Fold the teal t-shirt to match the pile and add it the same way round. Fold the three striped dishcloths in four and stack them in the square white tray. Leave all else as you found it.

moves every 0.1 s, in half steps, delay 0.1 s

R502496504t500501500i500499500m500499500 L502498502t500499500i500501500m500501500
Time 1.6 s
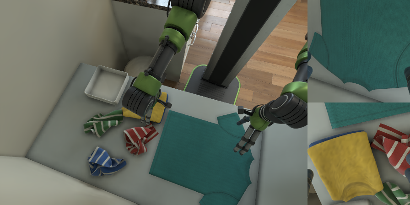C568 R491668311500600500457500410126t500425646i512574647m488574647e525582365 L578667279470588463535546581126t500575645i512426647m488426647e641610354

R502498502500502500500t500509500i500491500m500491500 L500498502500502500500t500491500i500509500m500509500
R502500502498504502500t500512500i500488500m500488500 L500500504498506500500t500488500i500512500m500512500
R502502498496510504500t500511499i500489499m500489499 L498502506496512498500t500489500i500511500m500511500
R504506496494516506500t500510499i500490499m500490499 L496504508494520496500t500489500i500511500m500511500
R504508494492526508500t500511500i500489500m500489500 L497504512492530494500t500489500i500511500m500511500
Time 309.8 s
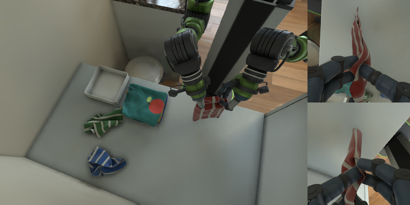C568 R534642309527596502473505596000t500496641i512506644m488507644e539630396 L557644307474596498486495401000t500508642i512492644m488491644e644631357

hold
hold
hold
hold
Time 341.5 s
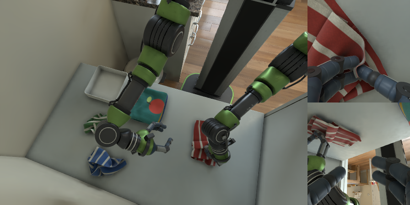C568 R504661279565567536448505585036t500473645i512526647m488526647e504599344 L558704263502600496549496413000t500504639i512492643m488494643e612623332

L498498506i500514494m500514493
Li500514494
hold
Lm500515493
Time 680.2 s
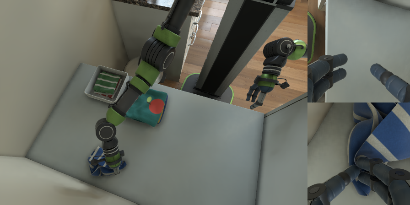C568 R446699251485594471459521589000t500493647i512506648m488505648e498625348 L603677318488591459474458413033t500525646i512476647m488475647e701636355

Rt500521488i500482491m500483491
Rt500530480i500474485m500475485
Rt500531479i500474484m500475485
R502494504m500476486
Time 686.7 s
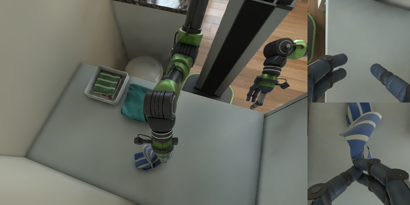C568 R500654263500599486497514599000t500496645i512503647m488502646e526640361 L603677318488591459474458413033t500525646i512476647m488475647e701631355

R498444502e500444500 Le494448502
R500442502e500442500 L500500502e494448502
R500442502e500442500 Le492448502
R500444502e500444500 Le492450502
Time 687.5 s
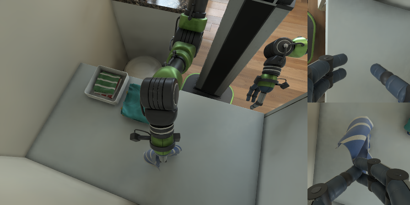C568 R500637263500599486497514599000t500496645i512503647m488502646e526623361 L603677318488591459474458413033t500525646i512476647m488475647e699616355

R500476502e500478500
hold
hold
hold
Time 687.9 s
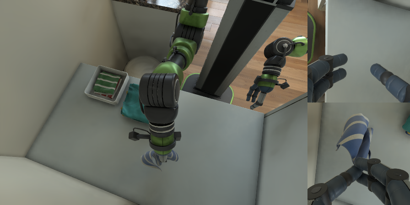C568 R500633263500599486497514599000t500496645i512503647m488502646e526619361 L603677318488591459474458413033t500525646i512476647m488475647e698612355

hold
hold
L500498504
hold
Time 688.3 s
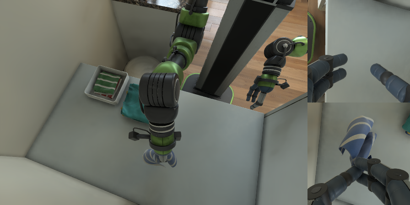C568 R500633263500599486497514599000t500496645i512503647m488502646e526619361 L603677318488591459474458413033t500525646i512476647m488475647e698612355

hold
hold
hold
hold
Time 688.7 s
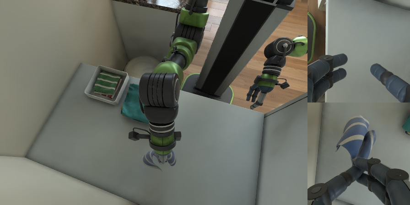C568 R500633263500599486497514599000t500496645i512503647m488502646e526619361 L603677318488591459474458413033t500525646i512476647m488475647e698612355

R500498504
hold
hold
hold
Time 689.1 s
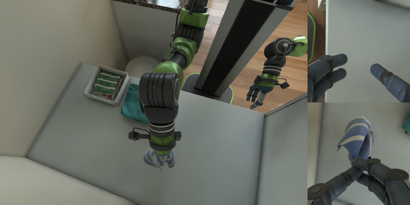C568 R500633263500599486497514599000t500496645i512503647m488502646e526619361 L603677318488591459474458413033t500525646i512476647m488475647e698612355

hold
hold
hold
hold
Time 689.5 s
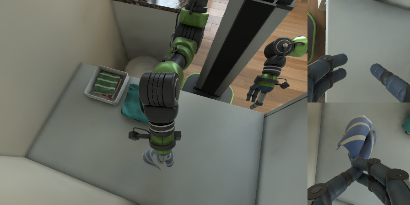C568 R500633263500599486497514599000t500496645i512503647m488502646e526619361 L603677318488591459474458413033t500525646i512476647m488475647e698612355

hold
hold
hold
hold
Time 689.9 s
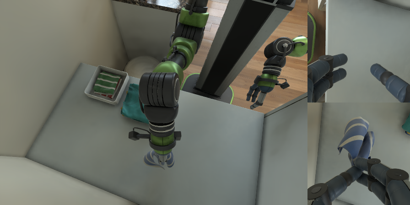C568 R500633263500599486497514599000t500496645i512503647m488502646e526619361 L603677318488591459474458413033t500525646i512476647m488475647e698612355

hold
hold
hold
hold
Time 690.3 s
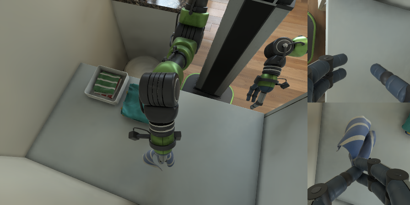C568 R500633263500599486497514599000t500496645i512503647m488502646e526619361 L603677318488591459474458413033t500525646i512476647m488475647e698612355

hold
hold
hold
hold
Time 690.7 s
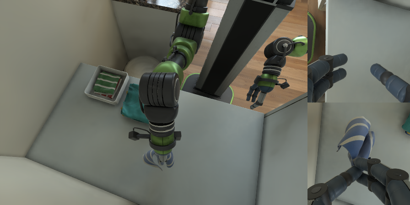C568 R500633263500599486497514599000t500496645i512503647m488502646e526619361 L603677318488591459474458413033t500525646i512476647m488475647e698612355

hold
hold
hold
hold
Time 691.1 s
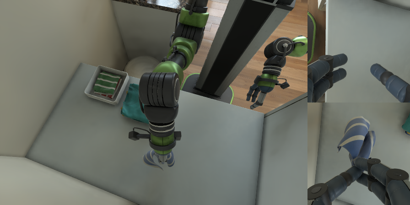C568 R500633263500599486497514599000t500496645i512503647m488502646e526619361 L603677318488591459474458413033t500525646i512476647m488475647e698612355

hold
hold
hold
hold
hold
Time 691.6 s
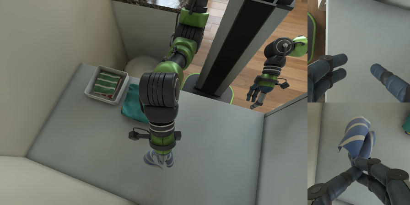C568 R500633263500599486497514599000t500496645i512503647m488502646e526619361 L603677318488591459474458413033t500525646i512476647m488475647e698612355

hold
hold
hold
hold
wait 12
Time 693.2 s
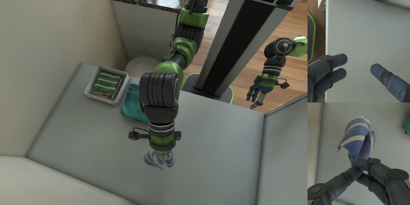C568 R500633263500599486497514599000t500496645i512503647m488502646e526619361 L603677318488591459474458413033t500525646i512476647m488475647e698612355

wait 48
L498496502t500505500i500495500m500495500
L496494500t500506500i500494500
R500498502500498500500 L490486499502500500500
R500498502500494500500 L484480497504500502500m500498500
R498498502500492500500 L478472495
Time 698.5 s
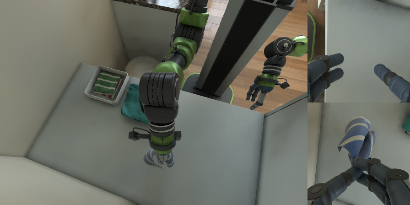C568 R500633263500599486496514599000t500496645i512503647m488502646e526619361 L603676318488591460474458413043t500531646i512470647m488471647e698612355

R498498504500490500500 L471466492506500502500
R498498504502488500500 L465460490508500502500
R500496504502486500500 L461454486508500504500
R498496504502484500500 L457452482508500504500
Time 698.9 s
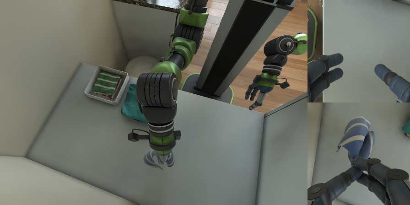C568 R500633263501599487491513599000t500496645i512503647m488502646e526619360 L598671316487592463475461411044t500531646i512470647m488470647e695614360

R500496504502482500500 L455452481508500504500
R500498504502482500500 L455454479510500503500
R500496502502482500500 L455456477510500503500
R500498502502484500500 L454460475510500503500
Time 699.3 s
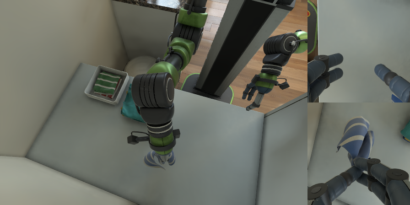C568 R500632264502599488482512598000t500496645i512503647m488502646e524618359 L591664313486594468475465409044t500531646i512470647m488470647e689618366

R500498502502482500500 L454464475510500503500
R500498504502482500500t500529481 L454468475510500503500
R500498504500482500500 L454472473510500503500
R500498504500482502500 L454476471510500507500
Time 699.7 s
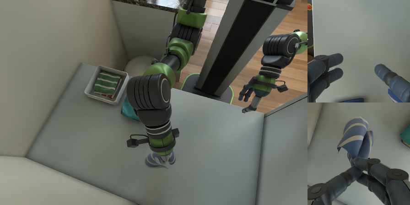C568 R500632264503599489473511596000t500496645i512503647m488502646e523617358 L584659309484595473476470408044t500531646i512470647m488470647e679622368

R500498502500480502500 L456480468511498511500
R498498502502478502500 L458482466511498517500
R500498504502476500500 L458484464511498519500
R498498504502476500500 L458486462511498521500
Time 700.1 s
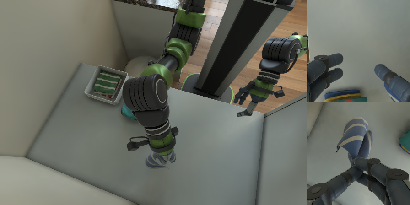C568 R500632264503599490462510592000t500496645i512503647m488502646e522616357 L577656304479595479478475406044t500531646i512470647m488470647e670626369

R500498504502476500500 L458488458511496521500
R500498504502476502500 L458490458513496519500
R500500502502476502500 L457488456513496521500
R500500502502476500500 L457488454513498521500
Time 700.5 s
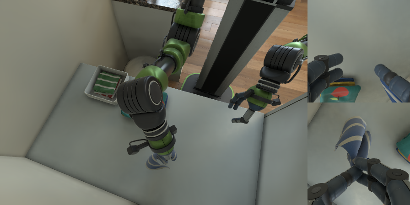C568 R500632264504600492451509587000t500496645i512503647m488502646e521615356 L570654298469594485483479404044t500531646i512470647m488470647e662628369

R500500502502476500500 L457490452513498521500
R500500504502476500500 L455492453513496521500
R500498504500476502500 L455492451511496519500
R500498504500476502500 L455492453511496519500
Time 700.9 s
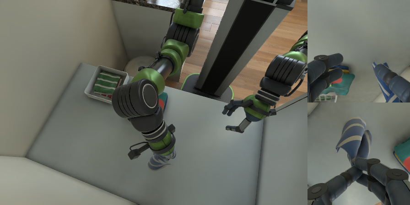C568 R500633264505600494440508580000t500496645i512503647m488501646e520614354 L563653290458591492486485402044t500531646i512470647m488470647e654630366

R500500504502478502500 L455494453511496521500
R500500502502482500500 L453494451511494523500
R500502502502486500500 L451494451509492525500
R500502502500488500500 L451496451507490526500
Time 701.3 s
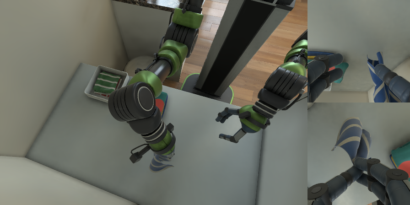C568 R500633264505600495431507572000t500496645i512503647m488501646e519612353 L555652283449586496490489401044t500531646i512470647m488470647e647631361

R500504504500490500500 L451496451506488526500
R500504504500492502500 L451496449506488526500
R500506504500492502500 L449496449506488526500
R502508502500492502500 L447494447506488526500
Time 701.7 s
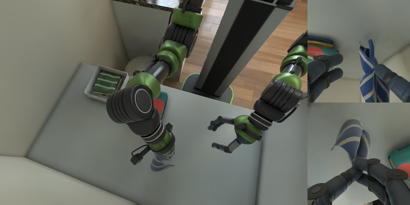C568 R499634265505600495428507569000t500496645i512503647m488501646e518612352 L547652275438578496497492400044t500531646i512470647m488470647e641631356

R502510502502492500500 L447496445506488526500
R502510502502492500500 L447496445506488526500
R500512502502492500500 L447498445504488526500
R500510502500492502500 L451498449503488524500
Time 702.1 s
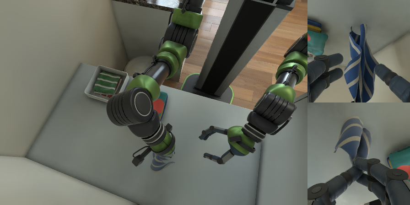C568 R499635265505600496425506566000t500497645i512503647m488501646e518612352 L538651266428569494504496400044t500531646i512470647m488470647e636630350

R500510504500492502500 L455498455503490522500
R502508504 L464498462503492518500
R502506504500496500500 L470498470503494516500
R502504502 L479498477503494512500
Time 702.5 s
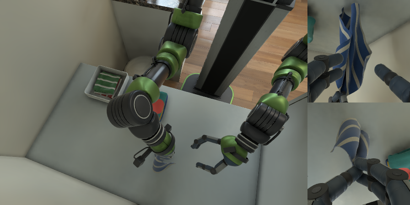C568 R499637265504600497422505563000t500497645i512503647m488501646e518612352 L531651259421561492509498400044t500531646i512470647m488470647e632630345

R502502502500498500500 L487498485
L494498492
hold
hold
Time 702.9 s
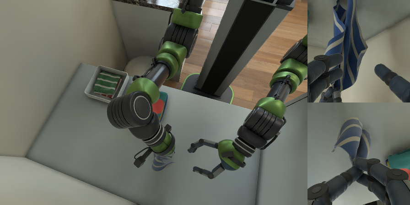C568 R499638265504600497422505562000t500497645i512503647m488501646e518612352 L528651256419558491512500401044t500531646i512470647m488470647e630629343

hold
hold
hold
hold
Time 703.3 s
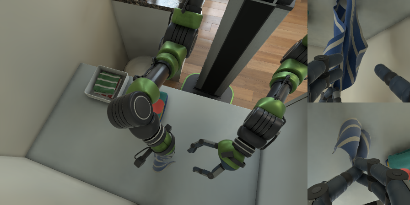C568 R499638265504600497422505562000t500497645i512503647m488501646e518612352 L528651256419558491512500401044t500531646i512470647m488470647e630629343

L502498502
hold
hold
hold
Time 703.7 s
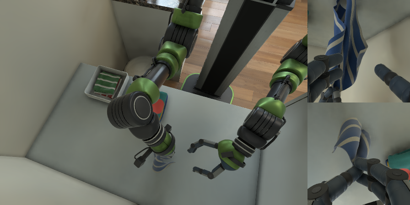C568 R499638265504600497422505562000t500497645i512503647m488501646e518612352 L528651256419558491512500401044t500531646i512470647m488470647e630629343

hold
hold
hold
hold
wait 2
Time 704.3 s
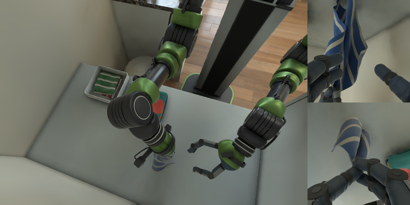C568 R499638265504600497422505562000t500497645i512503647m488501646e518612352 L528651256419558491512500401044t500531646i512470647m488470647e630629343

hold
hold
hold
hold
